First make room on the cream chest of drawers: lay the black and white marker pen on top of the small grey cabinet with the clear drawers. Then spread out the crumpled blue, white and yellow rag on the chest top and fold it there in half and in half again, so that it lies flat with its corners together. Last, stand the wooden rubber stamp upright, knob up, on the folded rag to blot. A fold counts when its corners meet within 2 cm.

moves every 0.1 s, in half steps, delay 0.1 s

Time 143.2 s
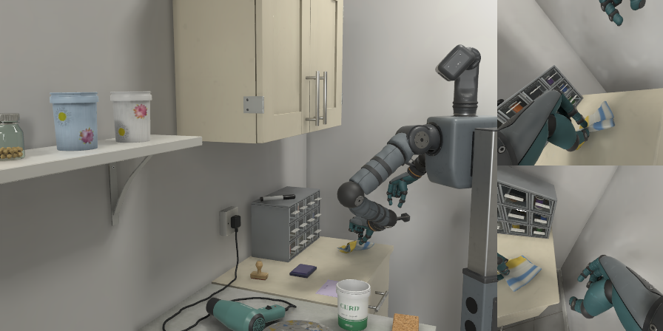C508 R643606738484598492454500589020t515523624i515571626m506543575r490540566l479539560e728566737 L604635715482588545533548419001t514472624i518457623m506455563r490458556l478458551e578574631

L507532479
L507526481
L506514488
L503504496
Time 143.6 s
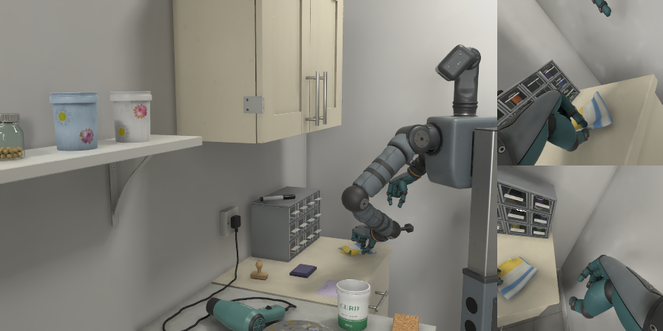C508 R643606738484598492454500589020t515523624i515571626m506543575r490540566l479539560e728566737 L605642711481587545533549419001t514472624i518457623m506455563r490458556l478458551e581577629

L502500499
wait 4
L500498500
hold
hold
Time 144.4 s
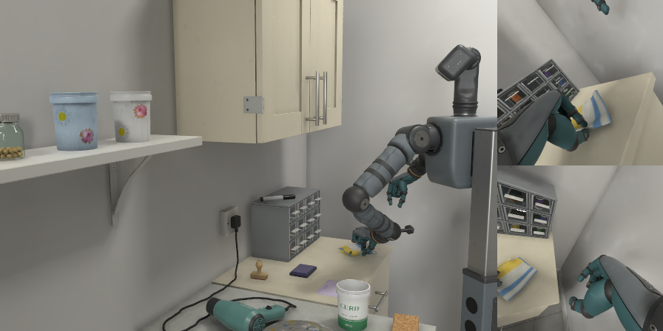C508 R643606738484598492454500589020t515523624i515571626m506543575r490540566l479539560e728566737 L605643711481587545533549419001t514472624i518457623m506455563r490458556l478458551e581577629

hold
L499480512499500498500
L496460529497500495500
L490448540496500491500
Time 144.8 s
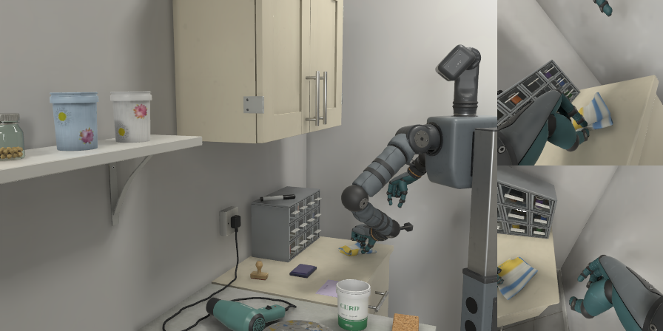C508 R643606738484598492454500589020t515523624i515571626m506543575r490540566l479539560e728566737 L604640713482588545534548419001t514472624i518457623m506455563r490458556l478458551e580576630

L489444545496500491500e471476527
L485444552498500492500
L481450553500496491500
L479454557501494493500
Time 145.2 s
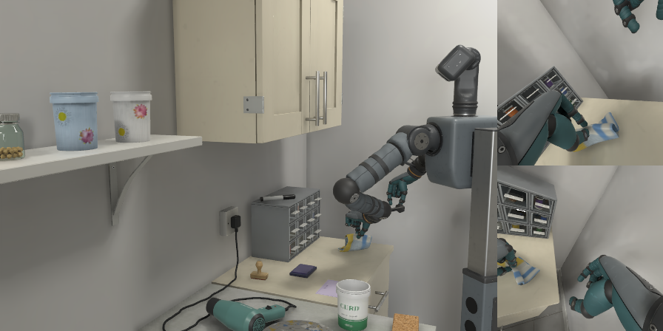C508 R643606738484598492454500589020t515523624i515571626m506543575r490540566l479539560e728566737 L601628723488590542537543418001t514472624i518457623m506455563r490458556l478458551e575572635

L475458559503494492500
L473462560503494492500
L474464561504494494500
L473470564504496494500
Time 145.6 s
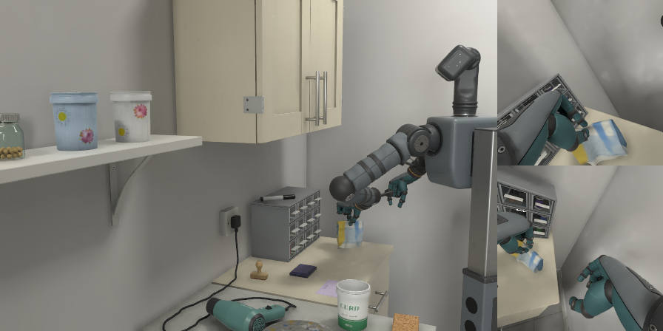C508 R643606738484598492454500589020t515523624i515571626m506543575r490540566l479539560e728566737 L596620737492590543544542420001t514472624i518457623m506455563r490458556l478458551e573571641

L473478564504498494500
L477484553503500496500
L484490541503502496500e499500529
L493496521e498498519
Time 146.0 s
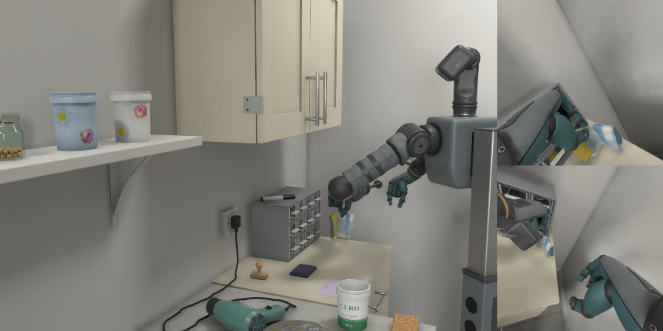C508 R643606738484598492454500589020t515523624i515571626m506543575r490540566l479539560e728566737 L590615750495590544546541422001t514472624i518457623m506455563r490458556l478458551e573572649

L500498504
hold
hold
L502500499
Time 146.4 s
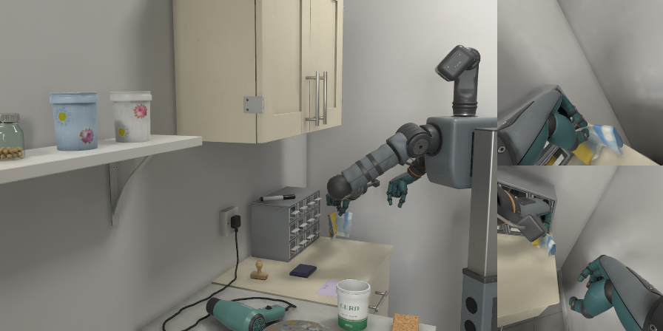C508 R643606738484598492454500589020t515523624i515571626m506543575r490540566l479539560e728566737 L590615752496589545546541422001t514472624i518457623m506455563r490458556l478458551e573572651

L502500499
hold
hold
hold
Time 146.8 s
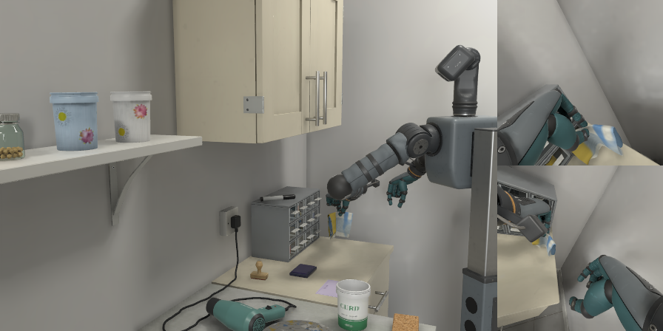C508 R643606738484598492454500589020t515523624i515571626m506543575r490540566l479539560e728566737 L590615752496589545546542422001t514472624i518457623m506455563r490458556l478458551e573572651

hold
hold
hold
hold
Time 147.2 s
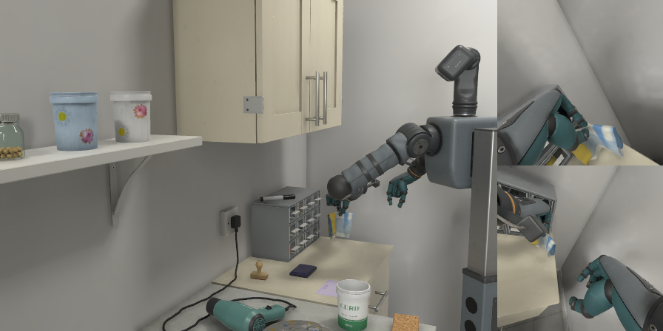C508 R643606738484598492454500589020t515523624i515571626m506543575r490540566l479539560e728566737 L590615752496589545546542422001t514472624i518457623m506455563r490458556l478458551e573572651

hold
hold
hold
hold
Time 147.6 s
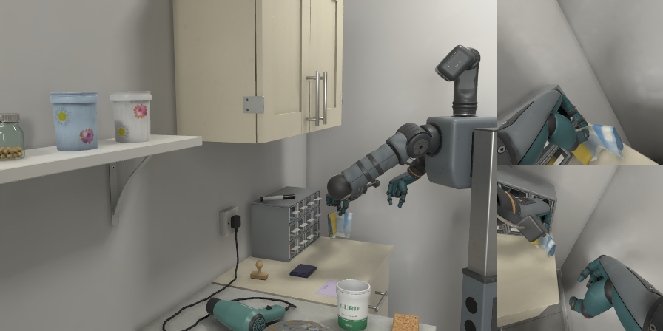C508 R643606738484598492454500589020t515523624i515571626m506543575r490540566l479539560e728566737 L590615752496589545546542422001t514472624i518457623m506455563r490458556l478458551e573572651

hold
hold
hold
hold
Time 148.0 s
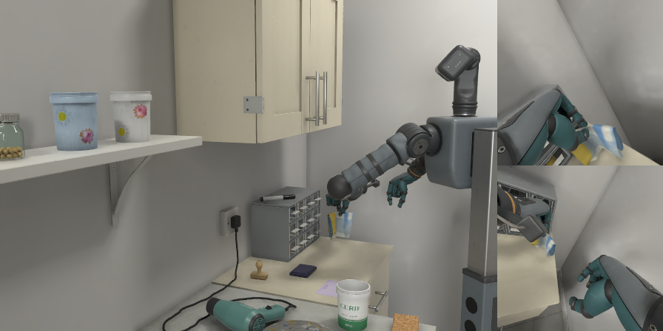C508 R643606738484598492454500589020t515523624i515571626m506543575r490540566l479539560e728566737 L589615752496589545546542422001t514472624i518457623m506455563r490458556l478458551e573572651

hold
hold
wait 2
L503500496
L508510480508500503500
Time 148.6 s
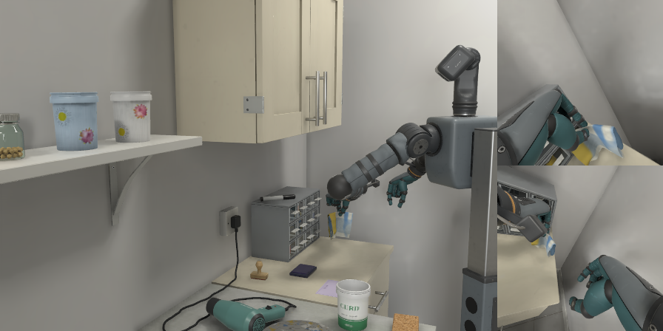C508 R643606738484598492454500589020t515523624i515571626m506543575r490540566l479539560e728566737 L590615752496589545546542422001t514472624i518457623m506455563r490458556l478458551e573572651

L514522460516502506500
L521532441521504507500
L523540429525504510500
L526544425527502514500e531522441
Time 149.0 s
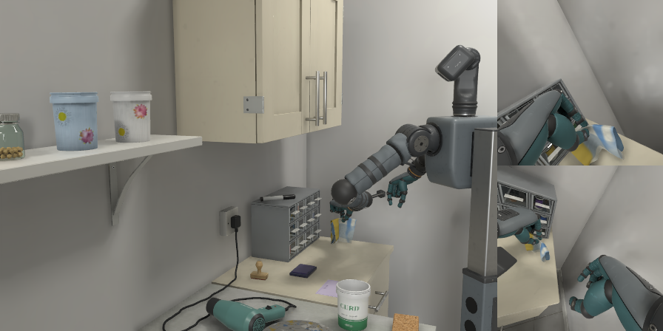C508 R643606738484598492454500589020t515523624i515571626m506543575r490540566l479539560e728566737 L592621743493583556543553427001t514472624i518457623m506455563r490458556l478458551e575574643

L528544424525500515500e535524452
L532544427519496517500e537526462
L530542428514492520500
L530538432507488519500
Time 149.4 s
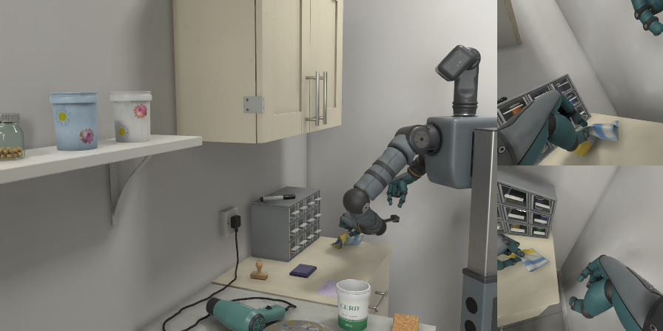C508 R643606738484598492454500589020t515523624i515571626m506543575r490540566l479539560e728566737 L597630727483571568537569437001t514472624i518457623m506455563r490458556l478458551e582579631

L526536439502486517500
L523534447499486516500
L521532452497488512500
L518526458495490509500
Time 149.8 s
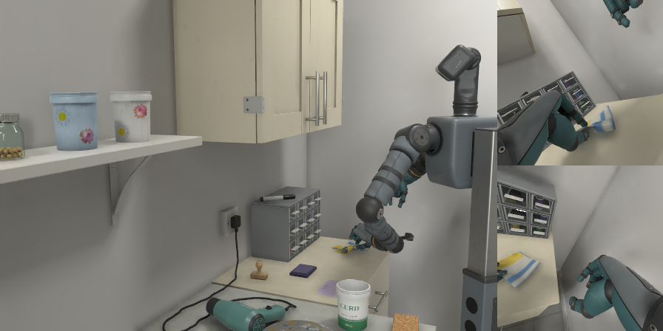C508 R643606738484598492454500589020t515523624i515571626m506543575r490540566l479539560e728566737 L602638714468567567534574442001t514472624i518457623m506455563r490458556l478458551e591584625

L515520466496492506500
L508512480497496504500
hold
hold
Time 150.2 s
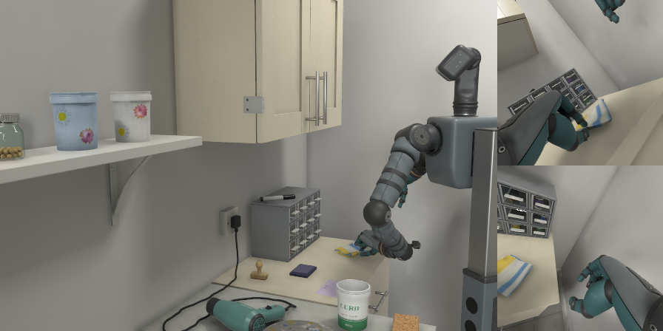C508 R643606738484598492454500589020t515523624i515571626m506543575r490540566l479539560e728566737 L603642708462567564534574442001t514472624i518457623m506455563r490458556l478458551e596587623

L502498499
hold
Lt502494499i500499500m500501502r500500502l500501501
Lt501498500i497486503m500501506r500502506l501503503
Lt501500501i497479503m500501510l501502507
Lt501501501i497477503m500501509r500502508
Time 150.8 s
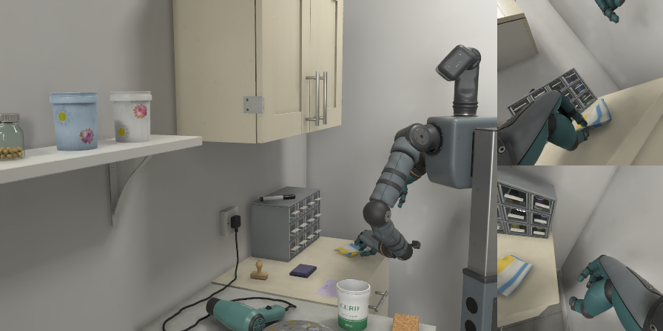C508 R643606738484598492454500589020t515523624i515571626m506543575r490540566l479539560e728566737 L603642708463567564534574442001t514470624i517452624m506456567r490459560l478460553e595587623

Li498483501m500500506
Li499494499r500500503l500500502
Li500500499
Ll500500501
hold
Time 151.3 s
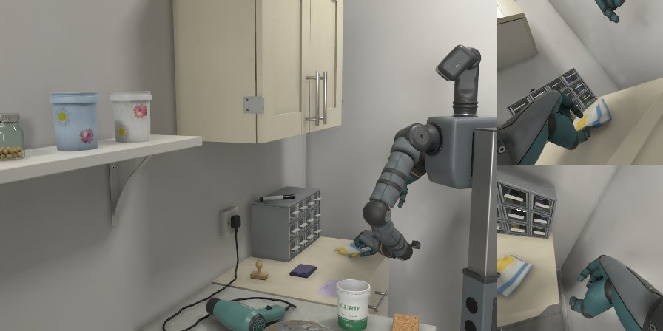C508 R643606738484598492454500589020t515523624i515571626m506543575r490540566l479539560e728566737 L603642708463567564534574442012t515472625i515435625m506456574r490460566l478461559e595587623

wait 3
L505500493
L509498487
L510496484
L509492487497500499500
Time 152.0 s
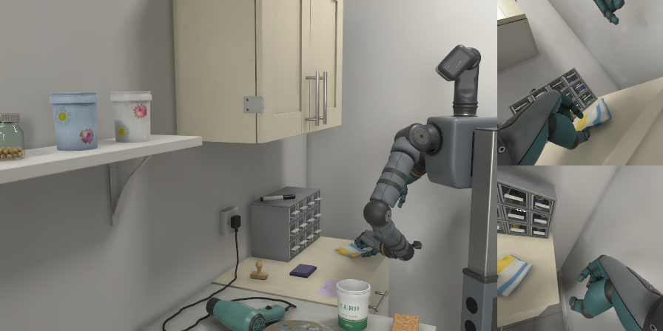C508 R643606738484598492454500589020t515523624i515571626m506543575r490540566l479539560e728566737 L604642706463568564534574442012t515472625i515435625m506456574r490460566l478461559e596586622

L505484491490502494500
L503476496482504491500
L501464497477506489500
L499458498473508486500
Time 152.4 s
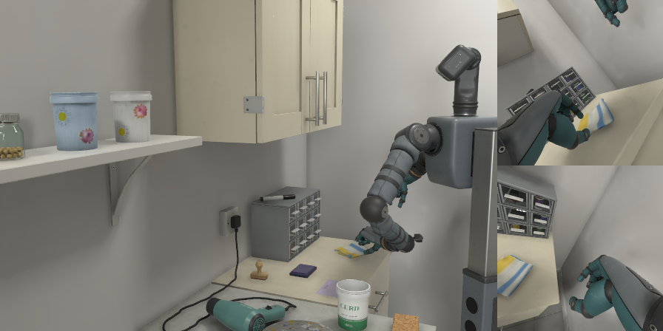C508 R643606738484598492454500589020t515523624i515571626m506543575r490540566l479539560e728566737 L605638704467575557536566434012t515472625i515435625m506456574r490460566l478461559e592583620

L495460504471510485500
L492470511470514488500
L484482519472520493500
L478492524474522497500
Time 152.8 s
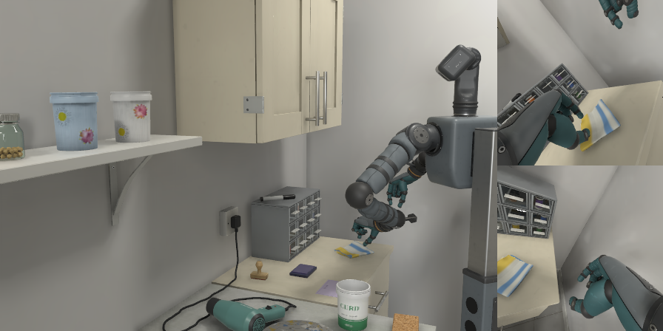C508 R643606738484598492454500589020t515523624i515571626m506543575r490540566l479539560e728566737 L604631705479589541535546418012t515472625i515435625m506456574r490460566l478461559e582572621

L475496526475524499500
L475498526473524500500
L475498526473524500500
L475498526475524499500
